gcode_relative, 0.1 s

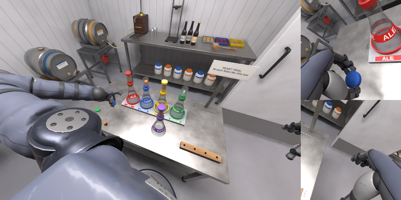R 498 -239 342, 0 0 -100, 100 0 0, 96, tips 15 -12 123, 21 106 124, 4 106 125, -13 107 122, -28 104 102. L 299 542 139, 0 0 -100, -64 -77 0, 33, tips 15 -22 124, 24 -70 125, 6 -71 125, -10 -41 58, -21 -40 53. Head 39 48. Camera 111 49 685, 52 42 -75, 63 -78 0

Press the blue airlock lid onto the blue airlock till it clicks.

T2 G91 G1 X10.7 Y-9.1 Z20.0 A0.0 B0.0 C-0.6 S18.5
